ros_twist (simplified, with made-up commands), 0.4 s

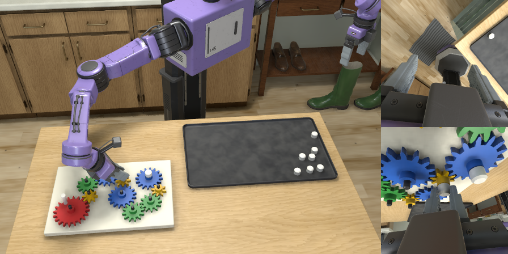R 320 -629 935, 4 56 -83, -100 7 0, 21. L 556 211 1125, 0 0 -100, 0 -100 0, 94. Base. Camera 1094 -1007 1912, -55 48 -68, 66 75 -1

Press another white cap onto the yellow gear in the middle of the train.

right_twist: {linear: {x: -0.001, y: -0.001, z: 0.002}, angular: {x: 0.00, y: 0.00, z: 0.00}}
right_gripper: {position: 0.033}
left_twist: {linear: {x: 0.000, y: 0.000, z: 0.000}, angular: {x: 0.00, y: 0.00, z: 0.00}}
left_gripper: {position: 0.094}
cmd_vel: {linear: {x: 0.000, y: 0.000}, angular: {z: 0.000}}
